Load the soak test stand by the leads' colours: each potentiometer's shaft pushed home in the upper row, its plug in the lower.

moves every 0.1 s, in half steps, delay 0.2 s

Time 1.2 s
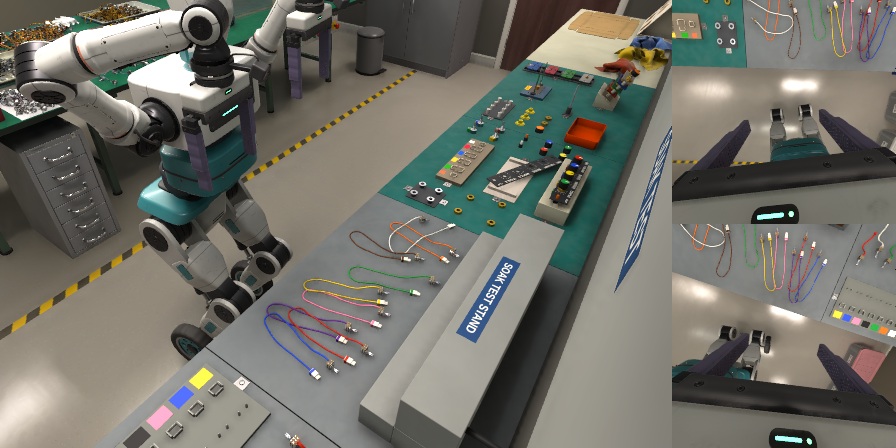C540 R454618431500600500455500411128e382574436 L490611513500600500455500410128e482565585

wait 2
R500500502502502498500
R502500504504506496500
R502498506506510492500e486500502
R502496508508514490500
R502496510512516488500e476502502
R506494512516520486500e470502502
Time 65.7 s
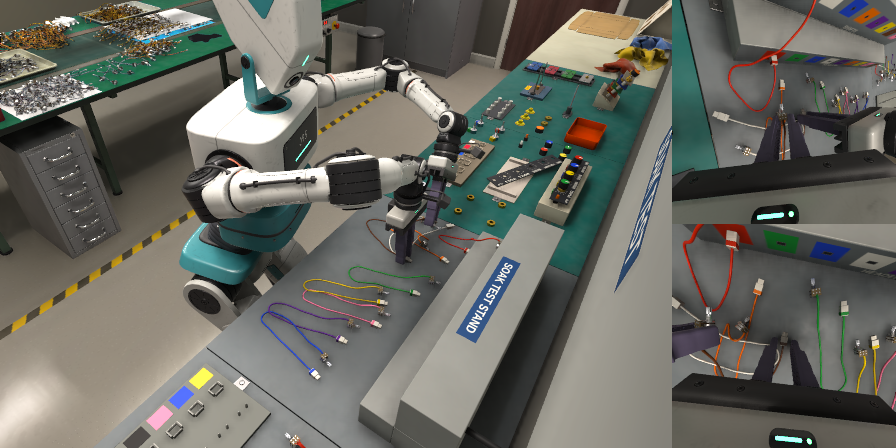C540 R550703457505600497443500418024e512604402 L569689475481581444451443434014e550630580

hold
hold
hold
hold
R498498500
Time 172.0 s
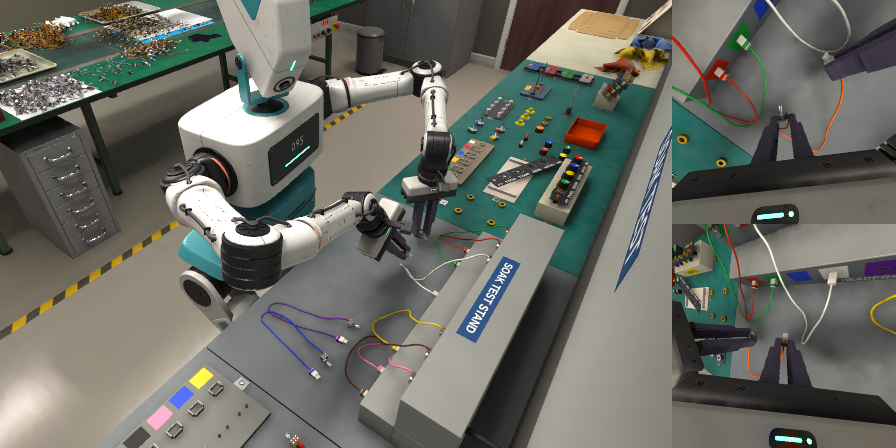C540 R548690449548581535452557434011e473613368 L563695473500600500403500474020e568619548

hold
R496476492494494504500 L498480496498494502490
R490450486488488508500 L496456492498486504500
R486430478482486512500 L494436488496478506500
R484420470476482514500 L496426482496474510500e494466496
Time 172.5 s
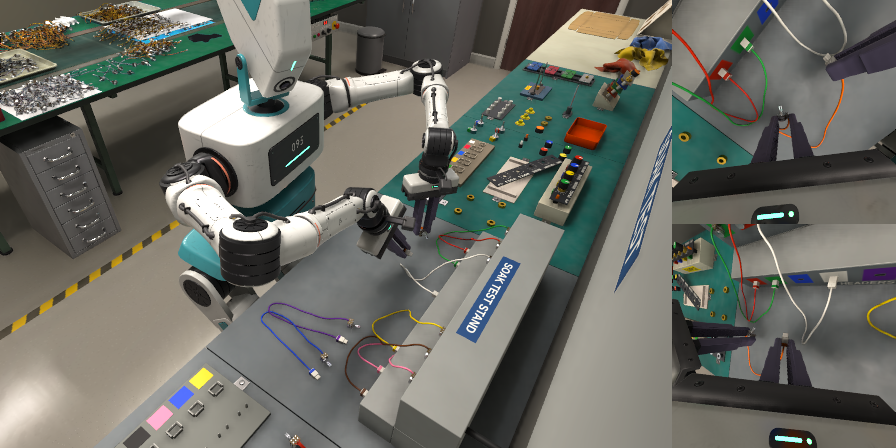C540 R547684447544583533454553429011e472609368 L563690472499600499405499469019e568618548

R492418456474480514500 L504422474494472510500
R502424444476480514500 L512422464494472510500
R506440442478482512500 L524430456494470510500
R508454450480486510500 L532438450492470508500
R506476470488492504500 L532448454492474506500
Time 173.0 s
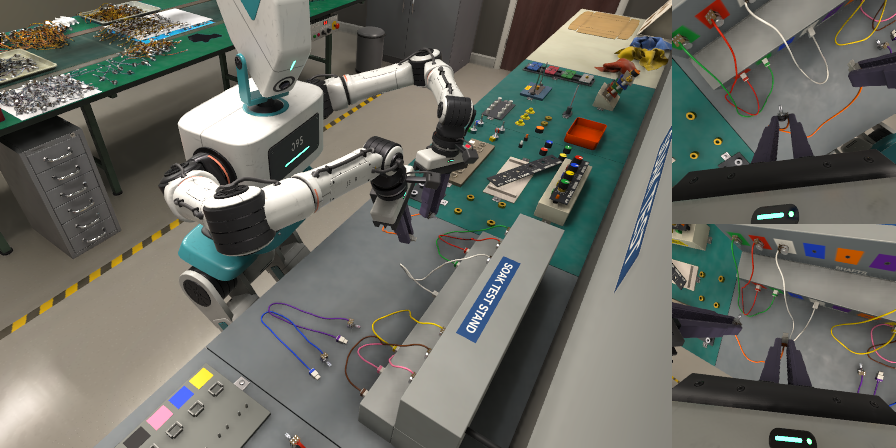C540 R546664435528594520462530412011e470598372 L565669464491599492417488445019e566610544

R504492490 L528460464494480504500
L516480478496490502500
R500500500500500500500 L504494492
hold
R500502500
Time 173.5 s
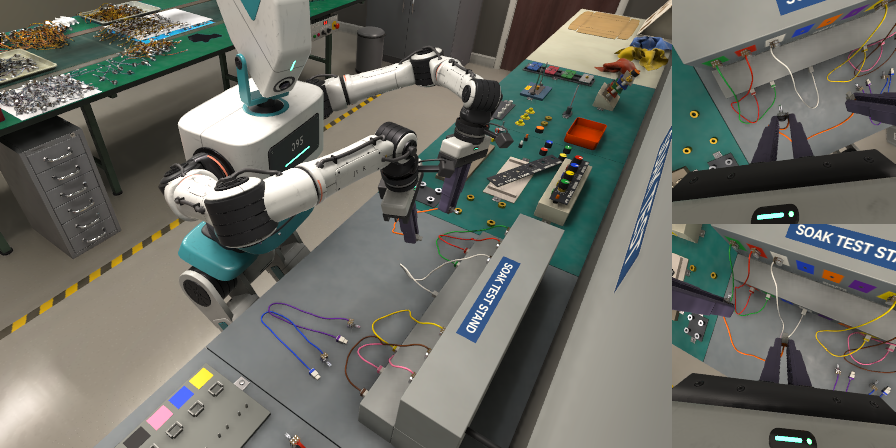C540 R547660431525595516465525410011e471597373 L571660456488598486427482434019e566607538

hold
hold
hold
R502500500
hold
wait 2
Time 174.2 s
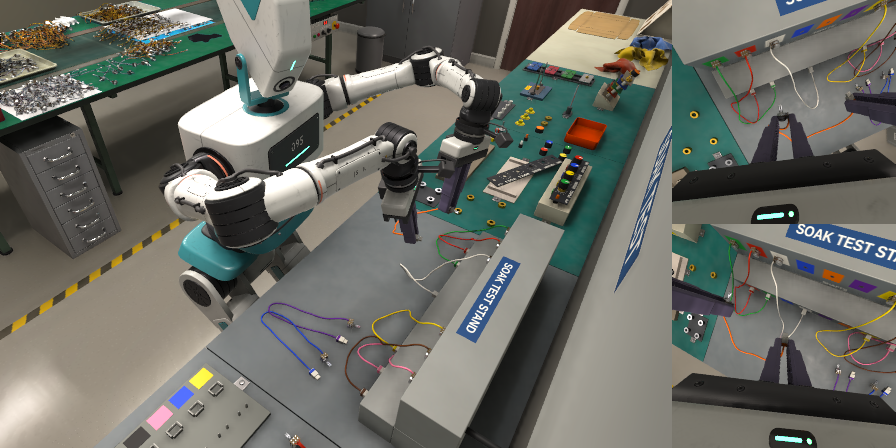C540 R547661431525595516465525410011e471597373 L571660456489598486427482434019e566608538

B500500496
B500500482
R500500498 B500500464
R498500496 L498500496 B500500450
Re496492502 B500500443
B500500443
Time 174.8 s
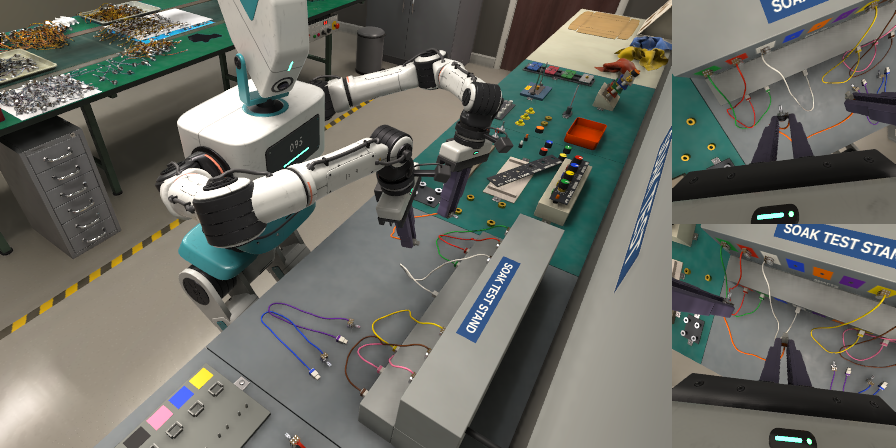C540 R542661424527595514458524412011e459597371 L568660447487598487422482440019e570608527

R500500500 B500500451
B500500466
B500500484
R502500504 L502500504
hold
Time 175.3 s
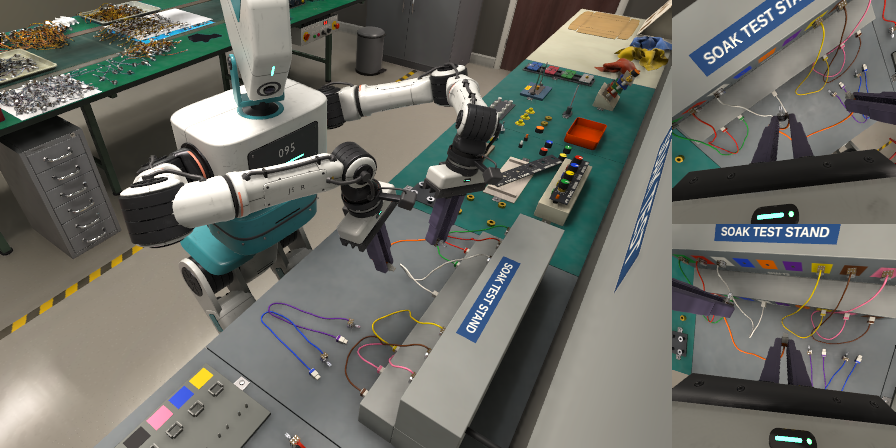C540 R529661408529595509444525421011e440596372 L558660426486598490412482455019e575607507

hold
hold
R500506484 L502514484502486500500
R502512468 L504526468504472502500
R504516456 L504532462504466502500
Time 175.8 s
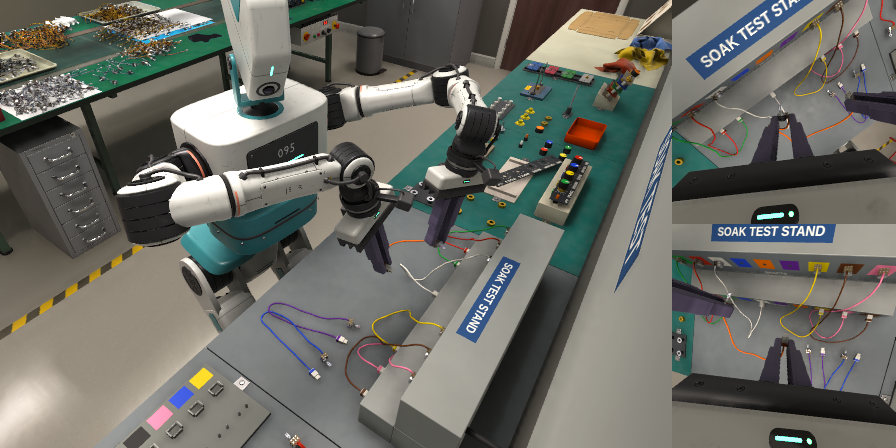C540 R529661408529595509444524421011e441596372 L559660427486598489413482454019e574608507

R504516454 L504534462504466500500
R502512464 L506534460502466502500
R502510474 L508532460502466502500
R502504484 L518532458502474502500
L528532456500486500500
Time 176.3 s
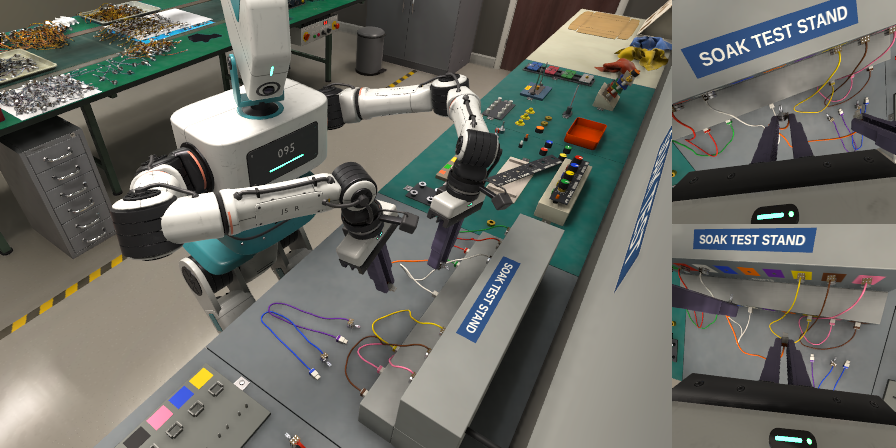C540 R530665398529595509444525421011e439601369 L560670416487599489433483428019e572611497

R500500500 L534520462500494500500e486508464
L530508474
L518502486
hold
hold
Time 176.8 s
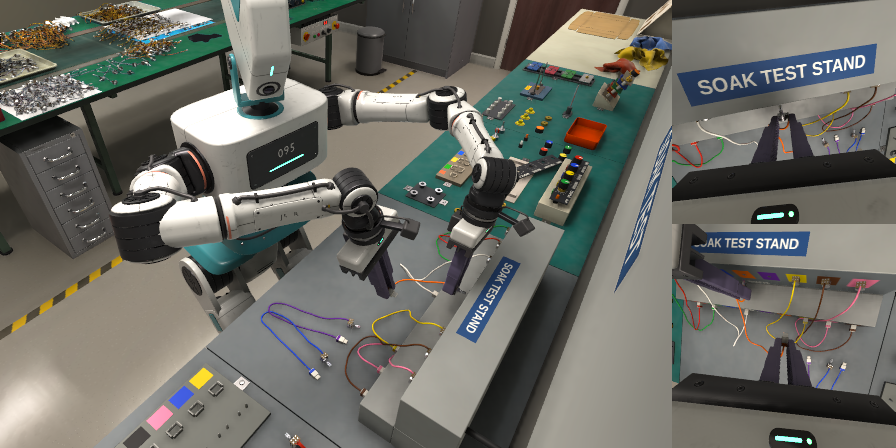C540 R530665396529595509444525421011e439601369 L567675406487599489441483421019e569613489

L500498500
hold
hold
L500500500
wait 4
R500498502
hold
hold
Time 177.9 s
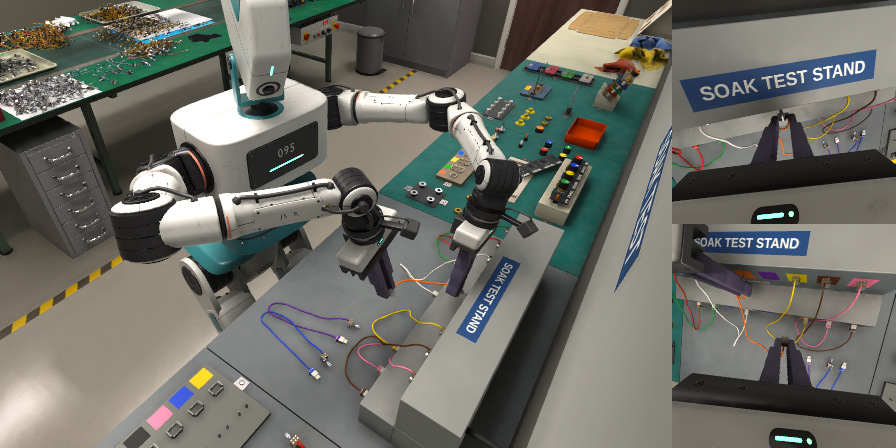C540 R530665397529595509444525421011e439601369 L567675406488599489441483421019e569613489

hold
L502500498
L506500496
L508500496500500502500
L508500494
L510500492
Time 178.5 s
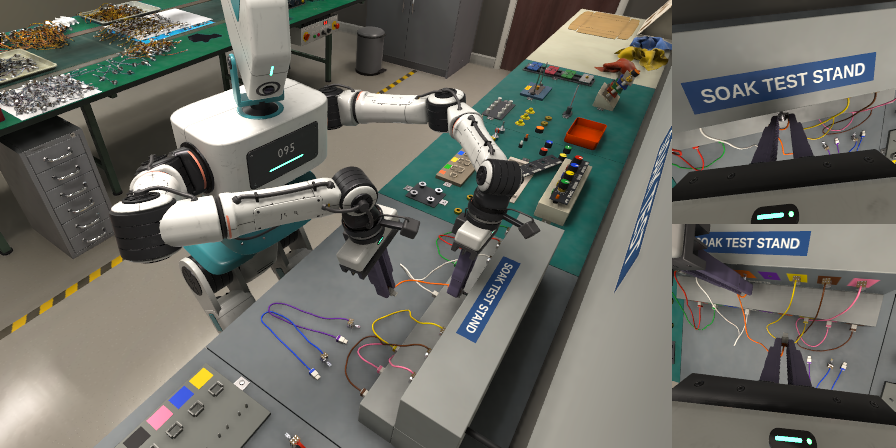C540 R530665397529595509444525421011e439601369 L568675406487598489441483421019e569614488

L512500492
L516500490498500496500
L520498486496498494500
L526498482494498494500
R500502498 L536496478492498490500
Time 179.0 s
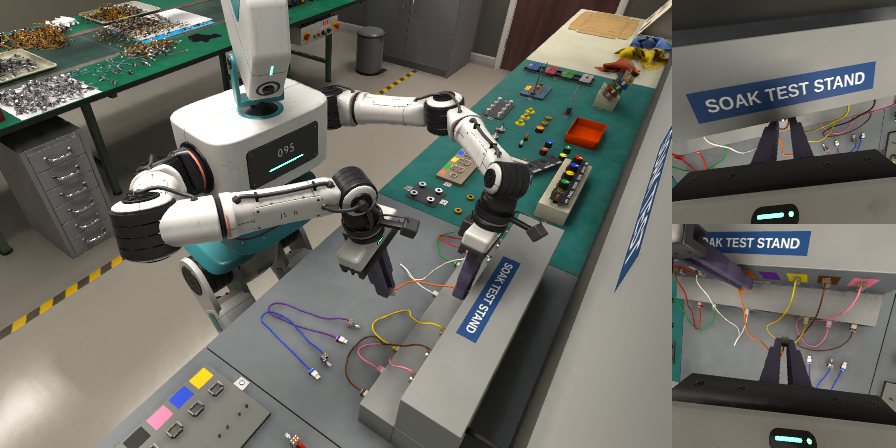C540 R530665397529595509444525421011e439601369 L571675404487599489441483421019e567615485

L532496480492500490500
L530496482
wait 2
L514498492496498496500
L502500500500498502514
L498500502500500502500
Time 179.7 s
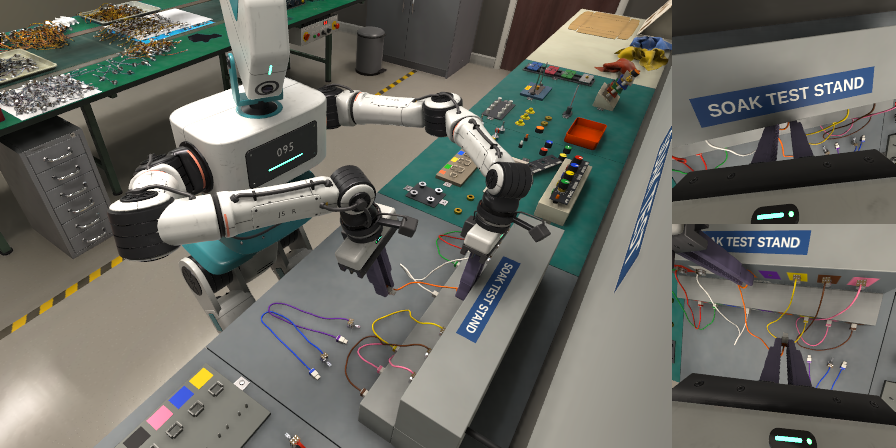C540 R529665397529595509444525421011e439601369 L572675403488599488441483421019e567615485

hold
hold
hold
hold
L500496500
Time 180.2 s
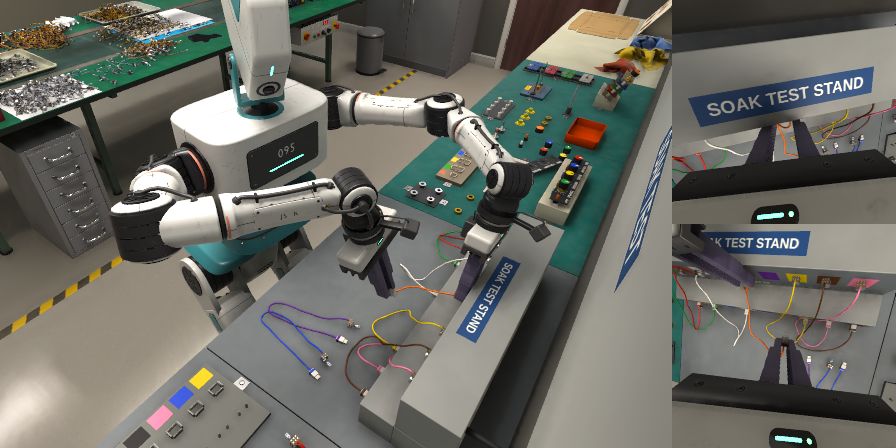C540 R530665396529595509444525421011e439601369 L572675403487598488441483421033e568615485

L496476504
R502502500 L490452512e498468510
R512514502494500506500 L482446538498500496500
R524532506488500512500 L474454566496498490500
R536546508482500516500e578492536 L474468586494496488500
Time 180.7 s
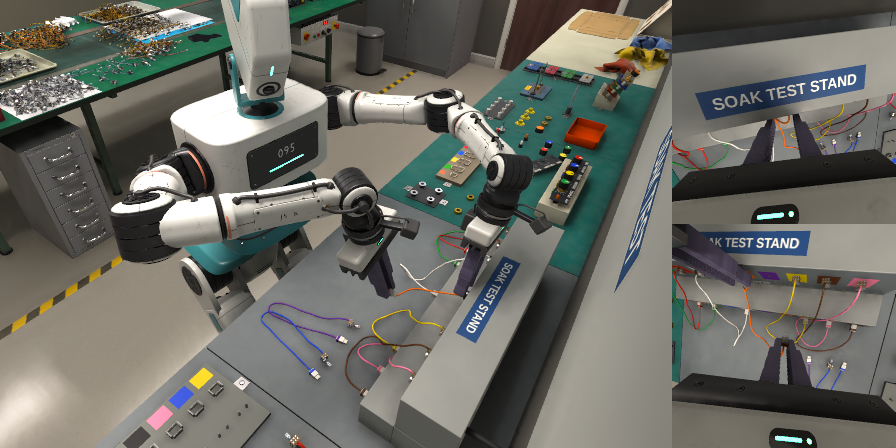C540 R530666396528596509444524421011e441601370 L570668405488598488441483421033e569609490

R540556508480500518500e588498546 L472480594494496486500
R534566506482500516500e576512540 L470488594494498486500
R526574504486500510500e560526528 L474490586494498486500
R516572502494500504500e536530512 L480492566496498490500
R508566500e516530500 L484496546498498494500
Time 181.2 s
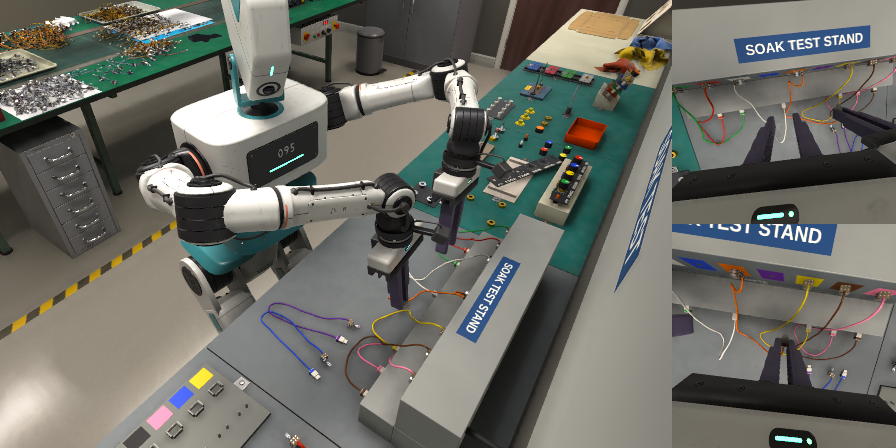C540 R540681399513599494442502419011e462603380 L563661429502598481441485421033e575604518

R504552496e508522498 L492498524500500496500
R504536498e506518498
R502518498
R500506498
hold
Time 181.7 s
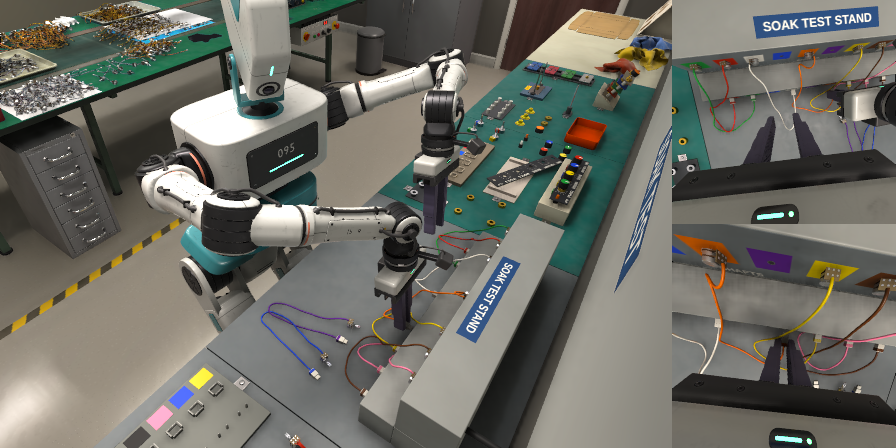C540 R542695398512599492442500419011e465609380 L560660438507597479441487420033e575603524

hold
hold
R504498498
R510498494500502500500
R510498494
R508500494
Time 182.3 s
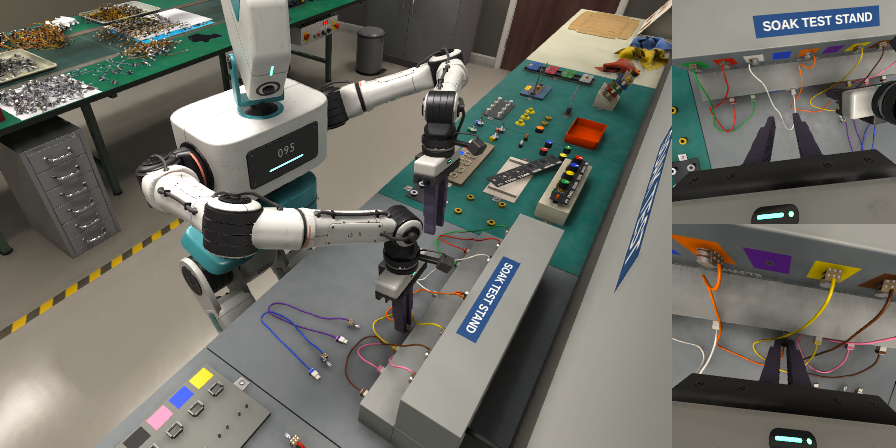C540 R543695397512599492441501419011e466610380 L560660438507598479441487420033e575604524

R510498490498500498500
R518498484496500496500
R528496472492500492500
R538494462490500486500
R534494464
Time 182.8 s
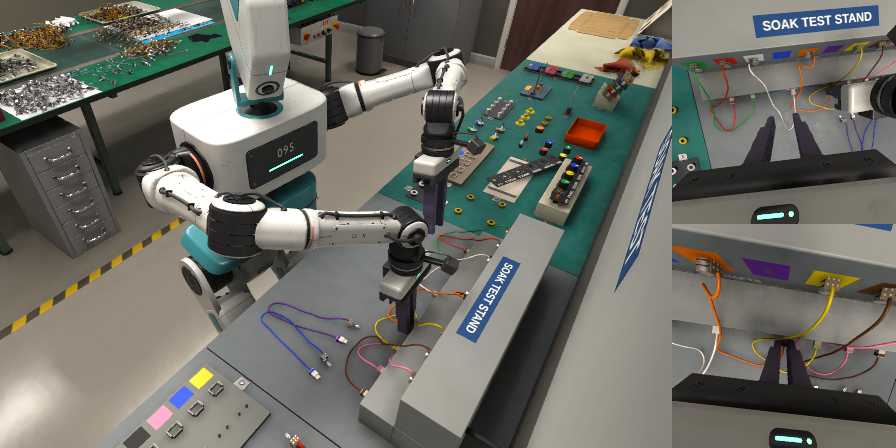C540 R544695396511599492441500419011e467611381 L560660438507598479441487420033e575604524

R534494464492502488500
hold
hold
R514498482494502492500
R500502498498502498513e492490498
R496502502500500500500
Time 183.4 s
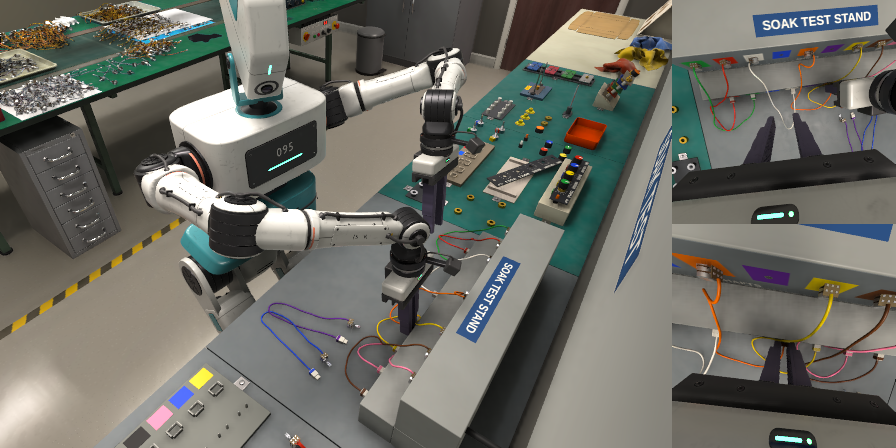C540 R545695396511599492441500419011e467611381 L560660438507597479441487420033e575604524

hold
hold
R500498502
R498480502
R494460504
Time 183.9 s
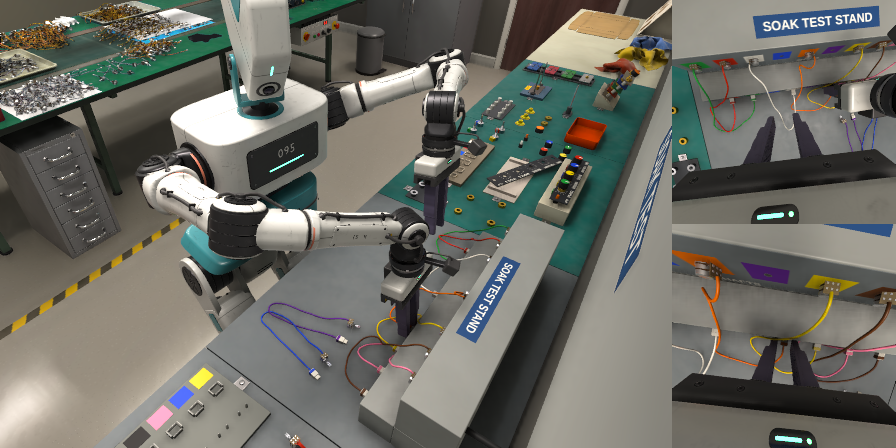C540 R544696396511599492441500419024e467610381 L560660438507598479441487420033e575604524

R490442502
R484430498 L498500498
R474426488506496496500e454464482 L486500488504502500500
R464428478512492490500e430470466 L474500476508506498500
R456436468514490486500 L462500464512510496500
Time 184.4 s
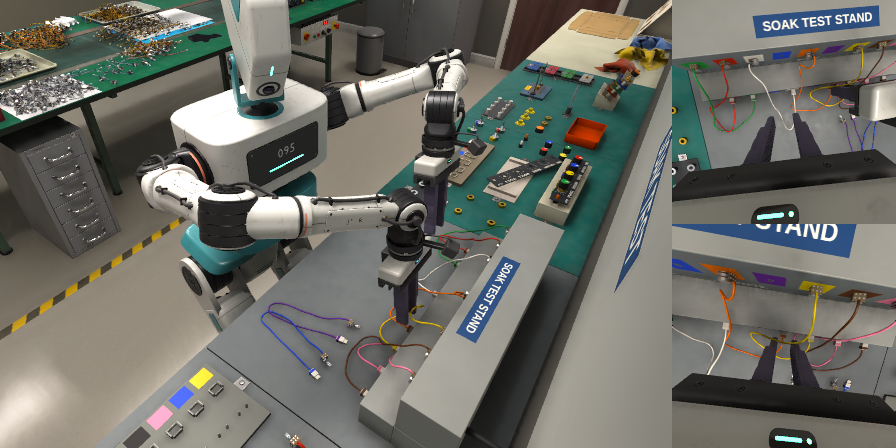C540 R541681396512599492442501419024e460602379 L560660437507598479441487420033e575603522

R456442466516490486500 L456500460514512494500
R460450468516490488500 L456500460514512494500
R468460474512492492500 L462500466512508496500
R482480486506496496500 L480500482506504498500
R496494496 L494500494
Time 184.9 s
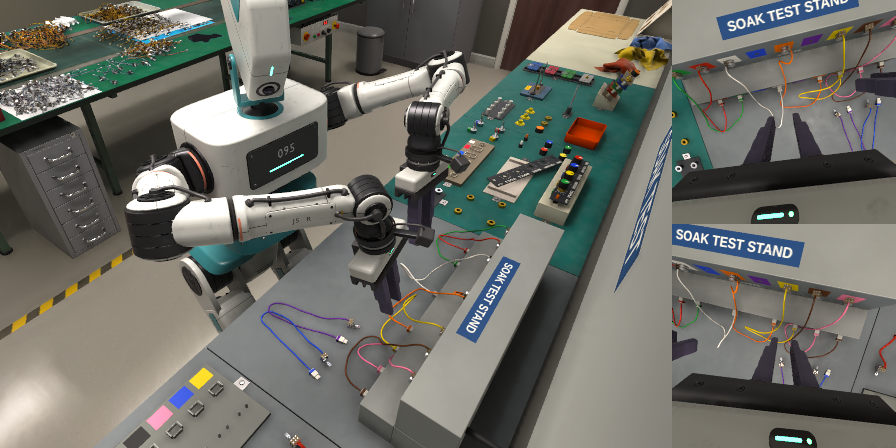C540 R530665388525597507451519415024e438602368 L549660428509599491433499426033e569598502

hold
hold
B500500499
B500500489
B500500474
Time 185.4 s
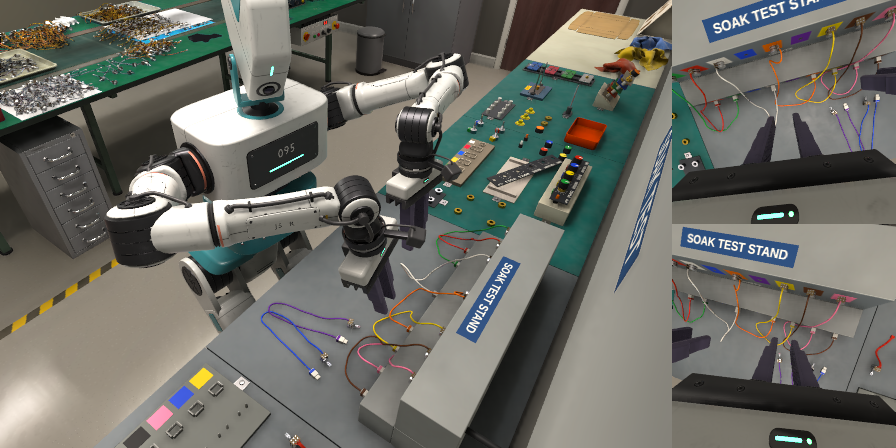C540 R528663387526596509452521415024e437602368 L547660426510599492432501426033e569598501

R498500498 B500500463
L498500498500502500500 B500500464
B500500478
L502500502500500500500
hold
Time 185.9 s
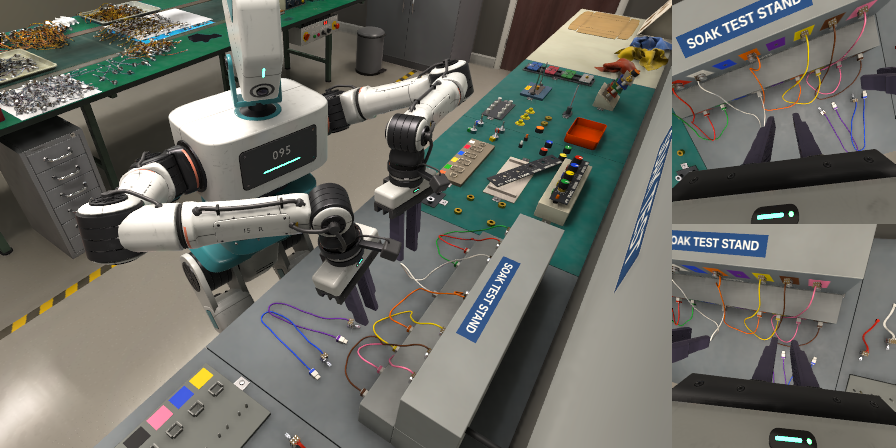C540 R517663379527596506443521421024e424602370 L540660416509599491424501435033e570598488

hold
hold
R496500498 L498502498500500500494
R482506488 L484512488
R462510476 L468524476
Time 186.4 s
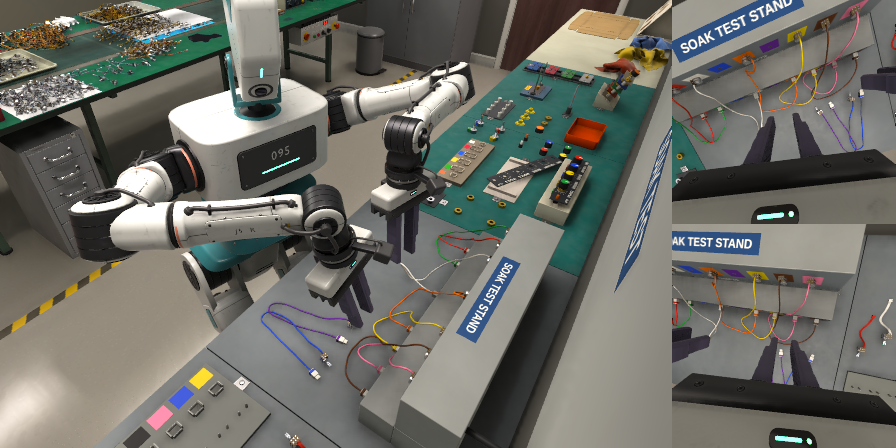C540 R517663379526596506443521421024e424602370 L540660416509599491424501434033e570598488

R442516462 L452536464
R428520454 L442546456
R420522450e422520494 L436550452
R418522448e422520500 L434552450
R418522448e424524504 L432552450
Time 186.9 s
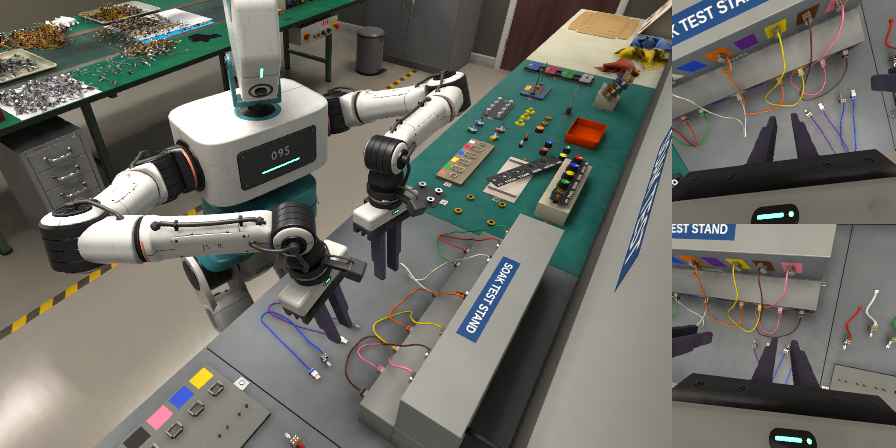C540 R503667370527596506443521421024e407607368 L528669407509599491425501434027e563602474

R420524450e430526506 L432552450
R424522452e438526508 L432552450
R432520458e446522510 L434552450
R450514468 L438548454
R466510478 L446542460
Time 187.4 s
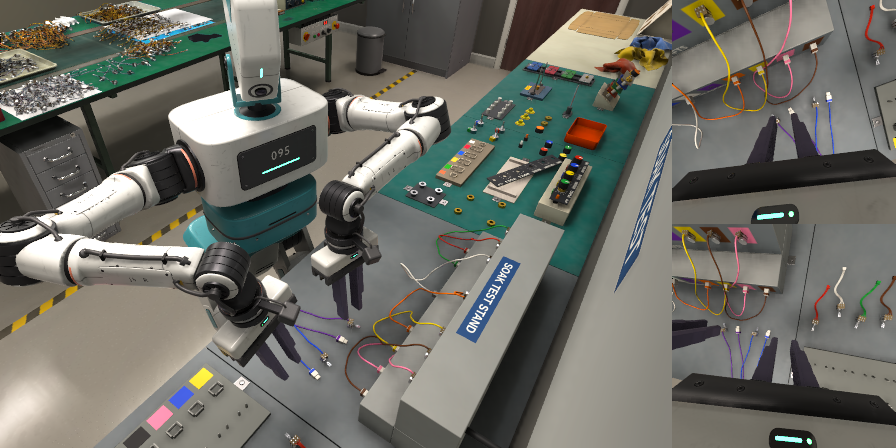C540 R480673356527596506443521421024e388614370 L509684394509599492425501434027e547609456

R482504488 L460532468
L472522478e468510482
L486512490
L496502496
hold
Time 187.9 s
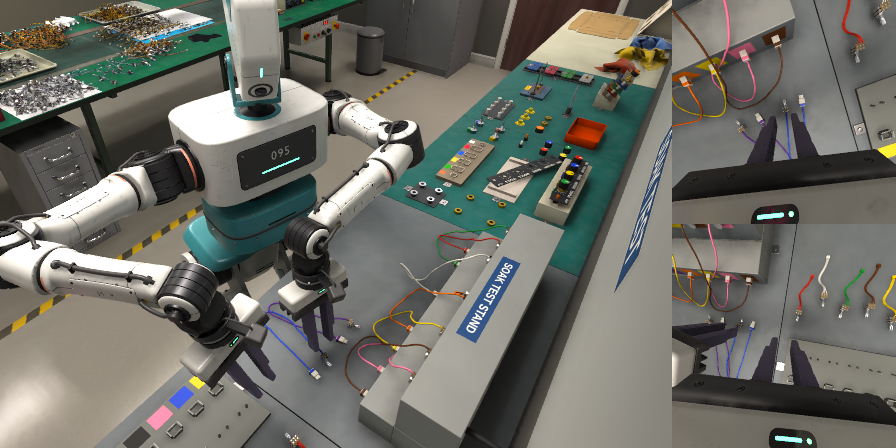C540 R474675352527596506443521421024e385616371 L497694385509599492425501434027e537614449

hold
hold
L502514498
L502526498
L502530498
L502526498
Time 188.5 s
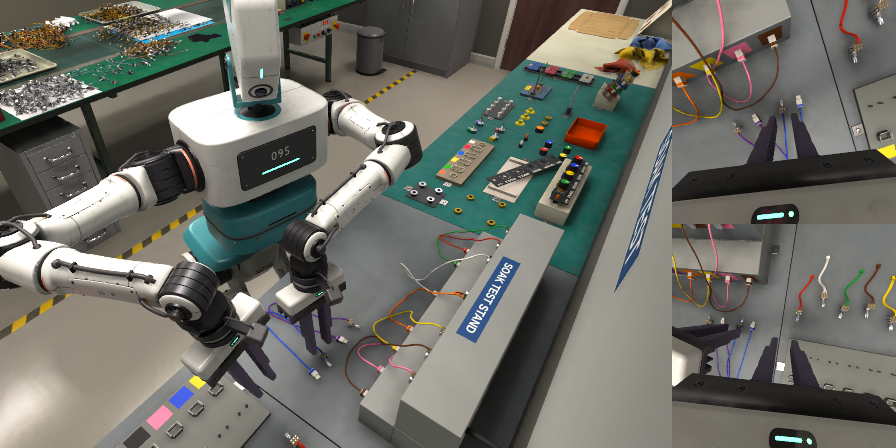C540 R474675352527596506443521421024e385616371 L497696384509599491424501434027e537616449

L502522496
L502520496
L502516498
L502512500
L500508500
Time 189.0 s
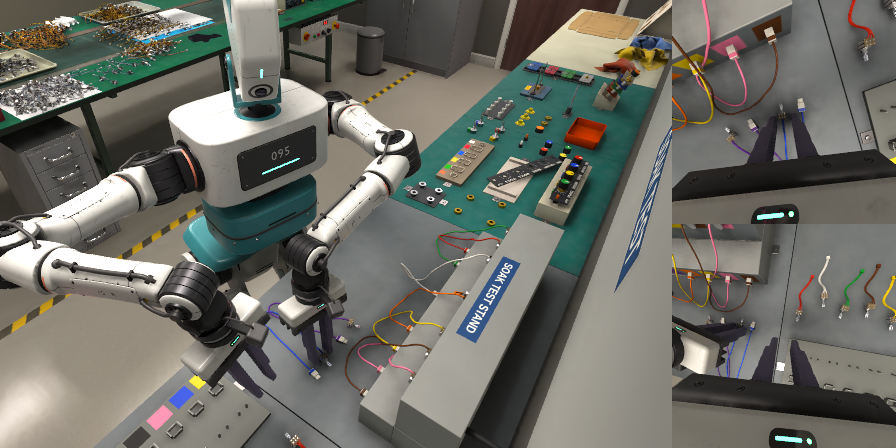C540 R474675352526596506443521421024e385616371 L498702384509599491424501434027e537620448

hold
hold
L500500500500500500473
hold
hold
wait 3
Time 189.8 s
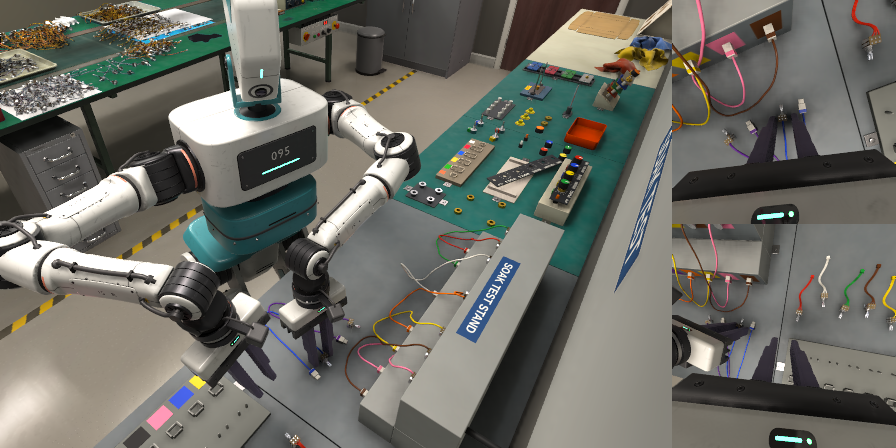C540 R474675352526596506443521421024e385616371 L498704384509599491424501434021e537620448

L500496500
L498476504
R502502504 L498458512
R514510520498498502500 L508460530492496508500e546464530
R528518540496494504500 L518470548484492514500
